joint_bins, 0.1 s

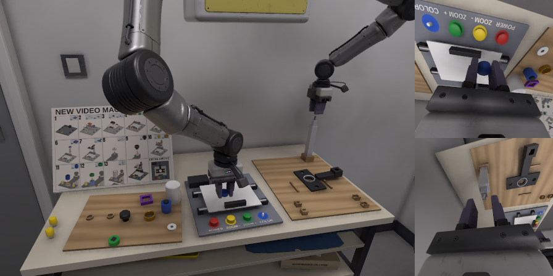R joints -21 81 -40 120 40 -47 -32, 183 -438 254, 0 0 -100, -100 9 0, 30. L joints -48 12 -44 97 -30 -57 55, -91 65 109, 0 0 -100, 3 100 0, 24. Torso joints 650. Base. Camera -713 288 584, 88 -24 -41, -25 -97 1

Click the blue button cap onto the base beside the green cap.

128 127 128 127 128 128 128 82 129 118 124 117 118 128 133 39 129 128 128 128
